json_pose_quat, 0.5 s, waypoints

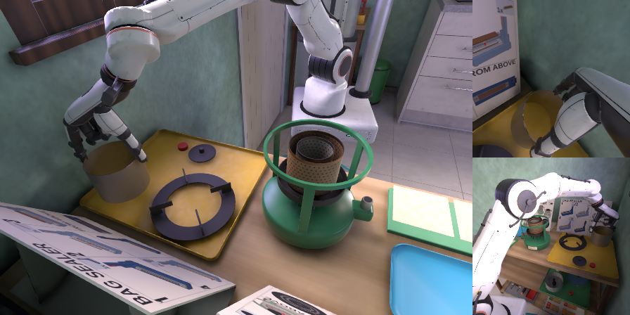R 604 -534 137, 0 0 -100, 13 -99 0, 89, tips 21 -9 177, 21 139 179, 9 63 90, -14 59 81, -31 59 73. Base. Camera 1012 -121 527, -73 -19 -65, -19 98 -6
{"arm": {"position": [0.604, -0.534, 0.137], "rotation": [0.000, 0.998, 0.063, -0.001], "gripper": 0.089, "thumb": [0.021, -0.009, 0.177], "index": [0.021, 0.139, 0.179], "middle": [0.009, 0.063, 0.090], "ring": [-0.014, 0.059, 0.081], "little": [-0.031, 0.059, 0.073]}, "base": [0.000, 0.000, 0.000]}

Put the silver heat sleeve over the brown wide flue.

{"arm": {"position": [0.603, -0.431, 0.234], "rotation": [-0.001, 0.998, 0.062, -0.002], "gripper": 0.075, "thumb": [0.022, 0.009, 0.181], "index": [0.021, 0.122, 0.181], "middle": [0.009, 0.064, 0.089], "ring": [-0.015, 0.061, 0.080], "little": [-0.031, 0.059, 0.072]}}
